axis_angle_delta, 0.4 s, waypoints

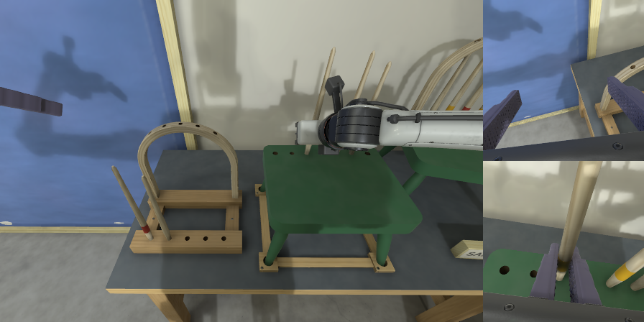R 644 -181 250, 78 0 -63, 0 -100 0, 15. L 532 413 401, 76 -10 -65, -14 -99 0, 128. Base. Head 0 42. Camera 154 0 603, 74 0 -67, 0 -100 0

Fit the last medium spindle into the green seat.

right position: 0.0 0.0 -0.8; rotation: 0.02 1.00 0.08 0.8; gripper: 0.9
left position: -0.1 0.0 0.0; rotation: -0.13 -0.50 -0.85 0.8
base: 0.0 0.0 0.0
head: -0.1 -0.1
